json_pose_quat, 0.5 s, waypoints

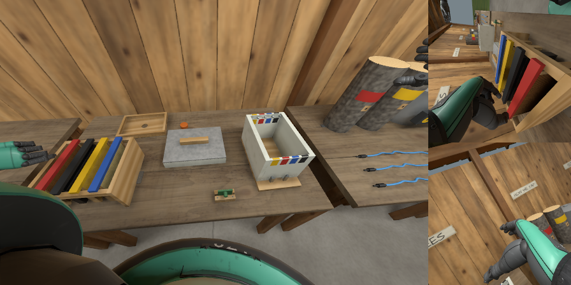R 446 -319 483, 65 74 -20, 75 -57 34, 96, tips 15 -12 123, 21 106 124, 4 106 125, -13 107 122, -28 104 102. L 269 634 195, 70 19 -69, -26 96 1, 22, tips 15 -21 124, 15 -72 125, 6 -44 75, -10 -41 66, -22 -39 60. Base. Head 10 47. Camera 87 14 587, 65 12 -75, 17 -99 0
{"right": {"position": [0.446, -0.319, 0.483], "rotation": [0.155, -0.638, -0.438, -0.614], "gripper": 0.096, "thumb": [0.015, -0.012, 0.123], "index": [0.021, 0.106, 0.124], "middle": [0.004, 0.106, 0.125], "ring": [-0.013, 0.107, 0.122], "little": [-0.028, 0.104, 0.102]}, "left": {"position": [0.269, 0.634, 0.195], "rotation": [0.390, -0.121, 0.911, 0.055], "gripper": 0.022, "thumb": [0.015, -0.021, 0.124], "index": [0.015, -0.072, 0.125], "middle": [0.006, -0.044, 0.075], "ring": [-0.010, -0.041, 0.066], "little": [-0.022, -0.039, 0.060]}, "base": [0.000, 0.000, 0.000], "head": [0.173, 0.825]}

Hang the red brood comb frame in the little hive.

{"right": {"position": [0.446, -0.319, 0.484]}, "left": {"position": [0.269, 0.629, 0.166], "rotation": [0.385, -0.117, 0.914, 0.054], "thumb": [0.015, -0.023, 0.124], "index": [0.015, -0.071, 0.125], "middle": [0.006, -0.043, 0.074], "ring": [-0.010, -0.040, 0.066], "little": [-0.021, -0.040, 0.060]}}
